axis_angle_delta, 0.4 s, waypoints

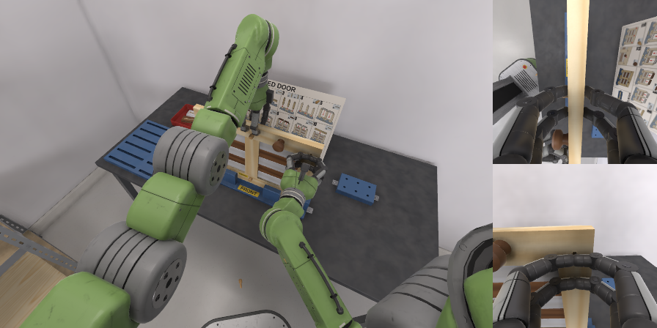R 506 -259 1004, 82 -56 -14, -57 -82 0, 0, tips 19 -6 128, 18 4 128, -18 5 130, -18 -5 130. L 617 -114 1055, 0 -1 -100, 82 -57 0, 15, tips 19 17 146, 18 -14 146, -18 -14 146, -18 17 146. Base. Head -9 52. Camera 108 -13 1529, 61 -9 -78, -15 -99 0

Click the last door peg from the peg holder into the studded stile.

right position: -0.9 0.5 0.0; rotation: -0.38 -0.69 0.62 0.1; thumb: 0.0 1.5 -1.1; index: 0.0 -2.4 -2.0; middle: 0.0 -2.8 -2.4; ring: 0.0 2.8 -2.3
left position: 0.0 0.0 0.0; rotation: 0.46 0.43 -0.78 0.2; gripper: 0.1; thumb: 0.0 -3.1 -1.7; index: 0.0 4.3 -3.0; middle: 0.0 4.3 -3.1; ring: 0.0 -4.5 -3.0
base: 0.0 0.0 0.0
